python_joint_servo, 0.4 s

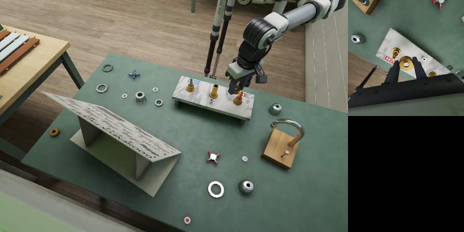R joints -60 109 90 93 71 89 -87, 764 110 175, 1 -1 -100, 81 -58 2, 35. Torso joints 591. Base. Camera 1284 115 719, -48 -24 -84, -44 90 0
arm.servo_j([-1.050, 1.907, 1.565, 1.617, 1.231, 1.546, -1.517])
arm.gripper.move(0.035)
torso.move(0.591)
base.move(0.000, 0.000, 0.000)

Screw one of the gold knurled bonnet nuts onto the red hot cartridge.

arm.servo_j([-1.143, 1.893, 1.569, 1.698, 1.252, 1.523, -1.693])
arm.gripper.move(0.025)
torso.move(0.590)
